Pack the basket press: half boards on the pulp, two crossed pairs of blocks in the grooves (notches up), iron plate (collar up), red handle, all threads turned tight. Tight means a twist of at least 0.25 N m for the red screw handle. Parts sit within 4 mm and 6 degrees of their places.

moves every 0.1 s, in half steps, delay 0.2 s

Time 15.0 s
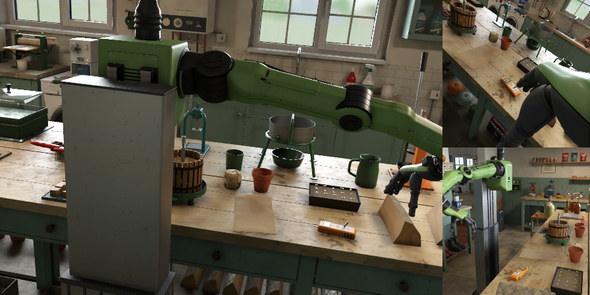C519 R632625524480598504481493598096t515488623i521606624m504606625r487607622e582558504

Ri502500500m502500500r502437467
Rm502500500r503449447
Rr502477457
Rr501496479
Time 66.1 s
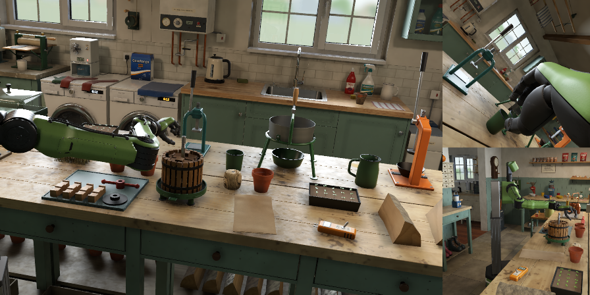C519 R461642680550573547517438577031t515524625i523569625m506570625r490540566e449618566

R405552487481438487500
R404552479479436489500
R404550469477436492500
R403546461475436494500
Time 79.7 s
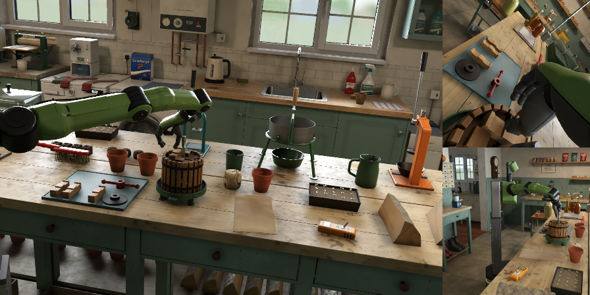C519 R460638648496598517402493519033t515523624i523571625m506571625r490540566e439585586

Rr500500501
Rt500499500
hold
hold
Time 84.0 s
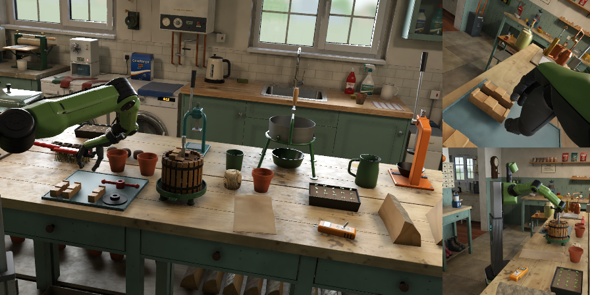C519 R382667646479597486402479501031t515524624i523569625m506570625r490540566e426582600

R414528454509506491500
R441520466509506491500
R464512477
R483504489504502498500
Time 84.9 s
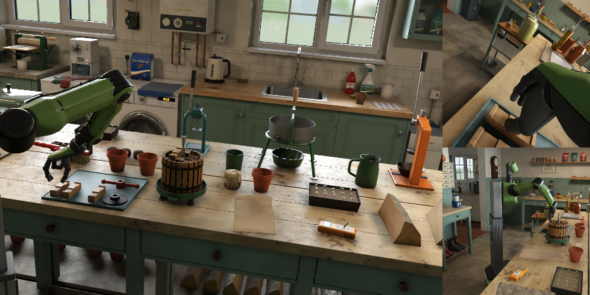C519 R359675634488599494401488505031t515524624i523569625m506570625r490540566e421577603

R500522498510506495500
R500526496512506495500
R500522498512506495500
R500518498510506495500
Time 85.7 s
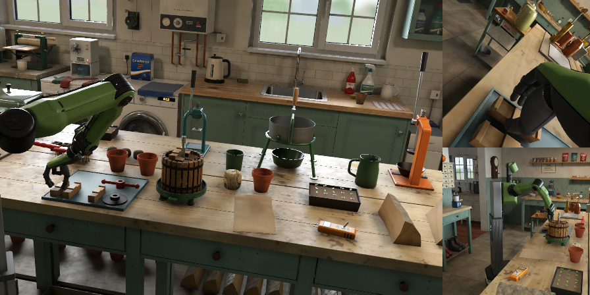C519 R359681634493600505401492510031t515524624i523569625m506570625r490540566e423580602

R500508498506504494500
R498506498506504494500
R498506498506504496500
R498506498506504496500
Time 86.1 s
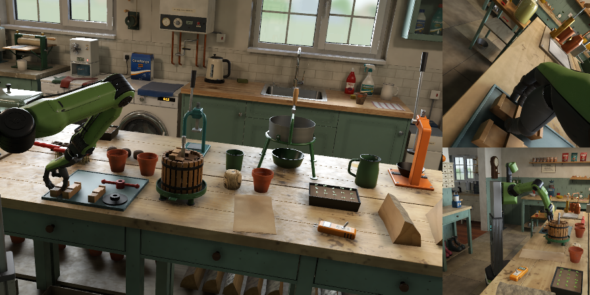C519 R359683634497599511401496514031t515524624i523569625m506570625r490540566e422580602

R500506500506504494500
R500504498506504494500
R498504498504502494500
hold
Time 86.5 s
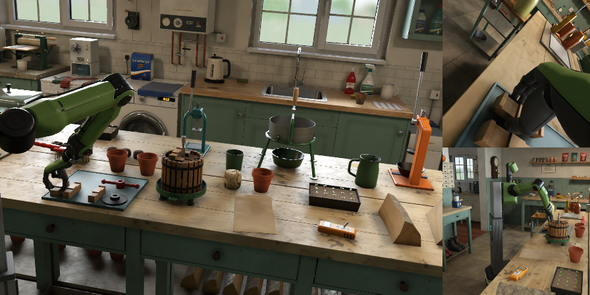C519 R359684634502599515401499517031t515524624i523569625m506570625r490540566e422580603

hold
hold
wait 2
Rt500505500i500496500m500496500
hold
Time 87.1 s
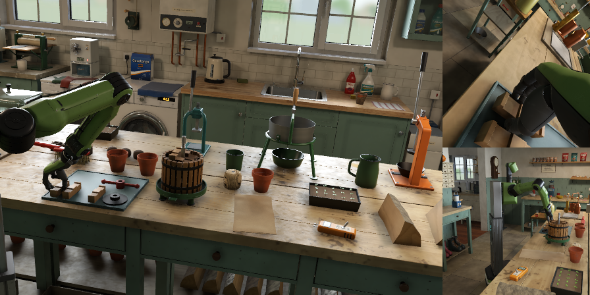C519 R359685634504599516402501517031t515524624i523569625m506570625r490540566e420579604

Ri500496500m500495500
Rt501506498m500498499r500500499
Rt502521493i499491497m500491496r500500497
Rt504533486i498484494m499486493
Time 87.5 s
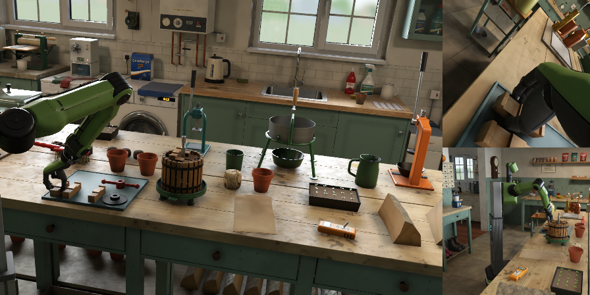C519 R359685634504599516402501517024t515527624i523566625m506566625r490540566e420579604

Rt504532486i498483494m499484493r500500497
Rt504532486i498482494m499484493r500500497
R500498500500500502500
R500494502496498506500t503530488i498483495m500485494r500500497
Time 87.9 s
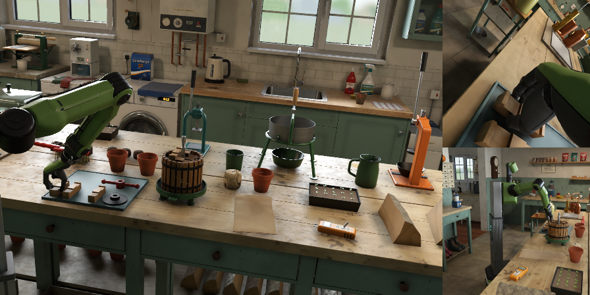C519 R359685634504599516402501517020t515530623i523565625m506565624r490540563e420579604

R502492502493496509500t502527489i498485495m500486495r500501497
R502490502491494509500t502525490i498486495m500487495
R500490502491494509500t502523492i498488496m499488496r500501497
R500488502491492509500t502520493i499489497m499490496
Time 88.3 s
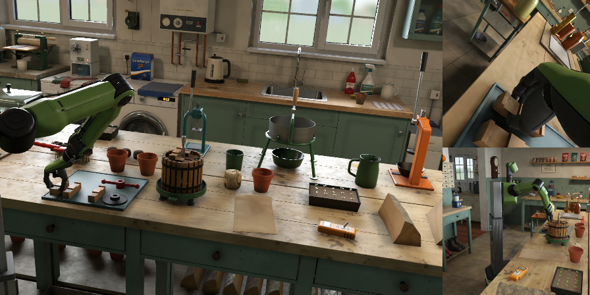C519 R359684634499599513401497515020t515530623i523565625m506565625r490541559e422580603

R500484502489492509500t502519494r500501498
R502480502488492507500t502518494i499490497m500491496
R500476502486492507500r500501499
R500470500484490507500t501518495i499491497r500501499
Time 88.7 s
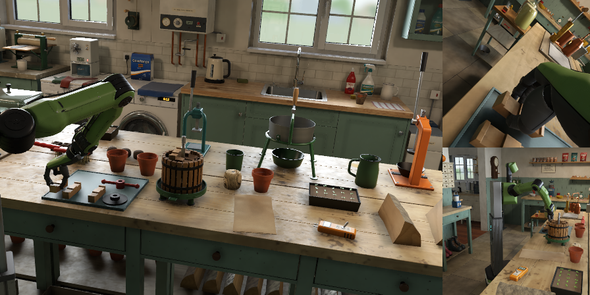C519 R359681634493600505401492510021t515530624i524565625m506565625r490542557e422580602

R507466516488494507500t501518494i499490497
R519462543498504506500t502520494
R533468568508516505500
R544480587520528503500t502522493i498490497m499490496
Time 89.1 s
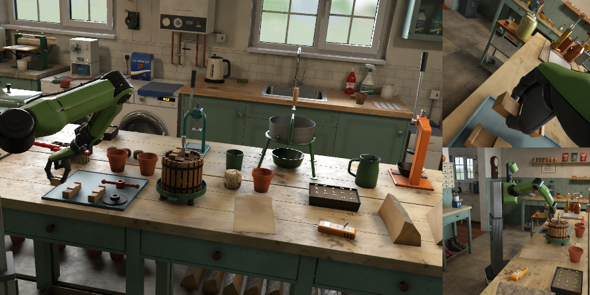C519 R359675635488599496401488506021t515529624i524565625m507565625r490543556e421578602

R544492581522530500500
R535496564518526499500
R521498539512516499500t502521493
R507500518
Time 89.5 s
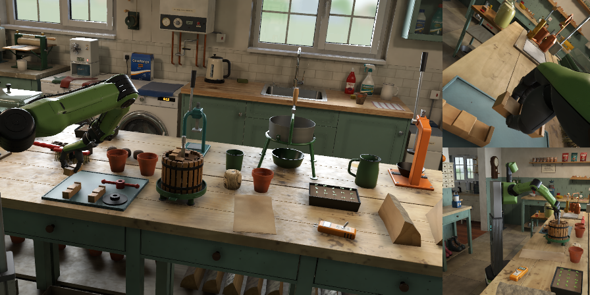C519 R368671653486599510404484522021t515529624i523565625m506565625r490543555e426579599

hold
R500500500
hold
hold
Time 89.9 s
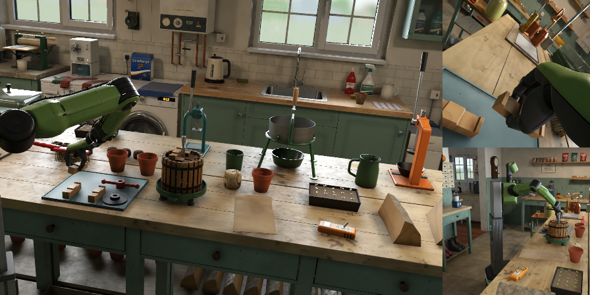C519 R370671657487598515405483526021t515529624i523565625m506565625r490543555e427581598

R500494498e502494500
R500482498e502480500
R500466498e500466500
R498456498e500458500
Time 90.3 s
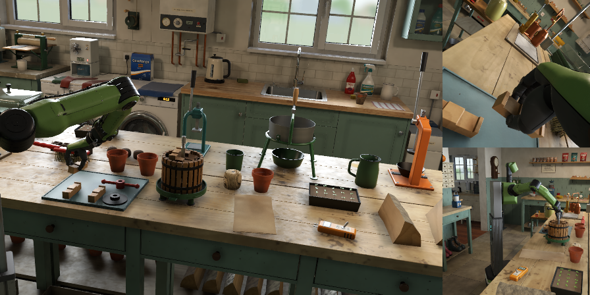C519 R370670657487598515405483526021t515529624i523565625m506565625r490543555e427581598

R498456498e500456500
R500468500e502468500
Re502484500
R500498500
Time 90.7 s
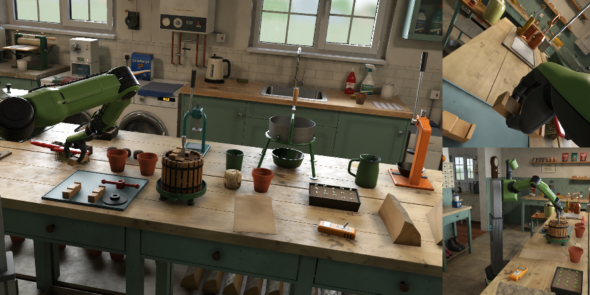C519 R370661657487598515405484526021t515529624i523565625m506565625r490543555e427573598

hold
hold
hold
R516500521508512499500
R535502544516528501500
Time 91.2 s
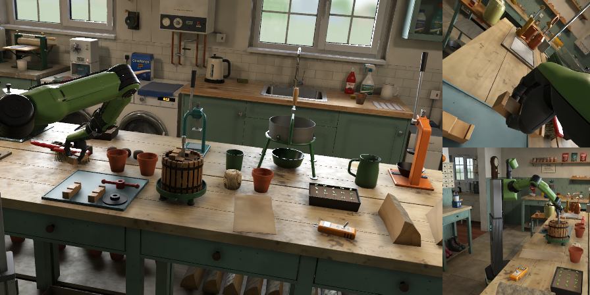C519 R370661657487598515405484526021t515529624i523565625m506565625r490543555e427571598

R559502566524544500500
R576500577528554500500
R584496578528558500500
R585494568528558500500
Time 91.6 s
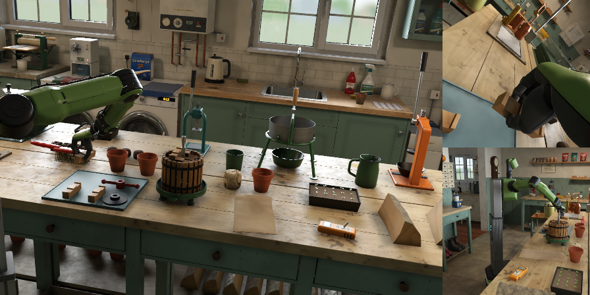C519 R377661665490596526411480541021t515529624i523565625m506565625r490543555e431575595

R589492560526560500500
R592490550524562502500
R595486541524564504500
R597484533522564504500
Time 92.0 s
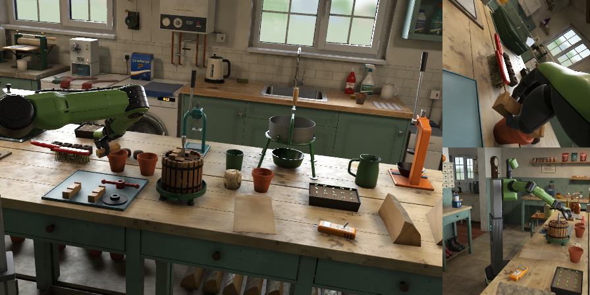C519 R395660681505589545435469569021t515529624i523565625m506565625r490543555e438586588

R598482527520564505500
R598478523520566505500
R600474519518566503500
R599470515512566501500
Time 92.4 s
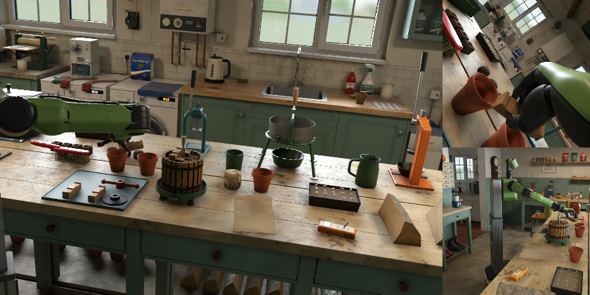C519 R416656688525582551472455585021t515529624i523565625m506565625r490543555e441598582

R601464511508568501500
R600458503502570504500
R604450493496570504500
R605448480493566509500
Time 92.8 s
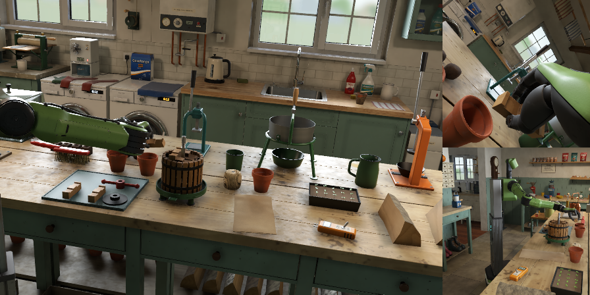C519 R438651691546578542514447584021t515529624i523565625m506565625r490543555e437615581

R600452471491562513500
R595456461491558517500
R591464451493556521500
R588468443498556524500
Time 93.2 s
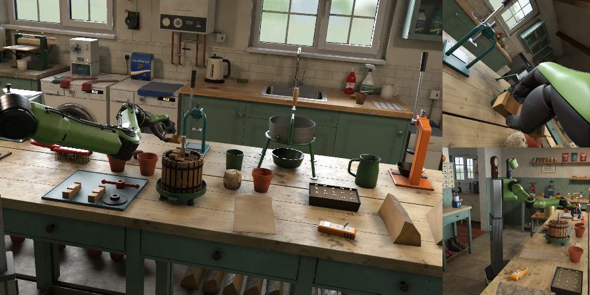C519 R459642688554583513555454570021t515529624i523565625m506565625r490543555e429620590

R586476436500558528500
R583480428502558530500t501521493
R578486420506558532500
R572490415510560531500
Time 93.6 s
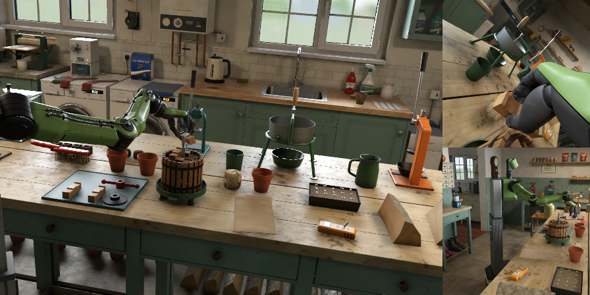C519 R476637676538592491585469542021t515529624i523565625m506565625r490543555e426613597

R558496414512558529500
R539504423510552527500
R501514452503538520500
R469522482497524512500
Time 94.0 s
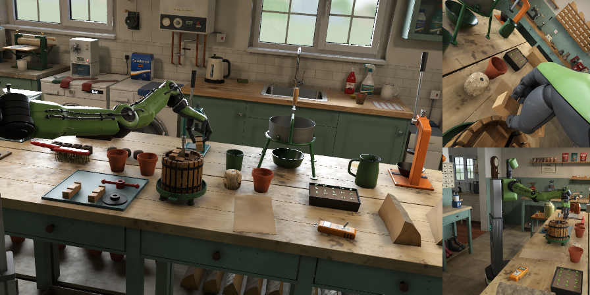C519 R489636661514598487599487506021t515529624i523565625m506565625r490543555e426603600

R458526503494510506500
R468524506494504502500
R482514503
hold
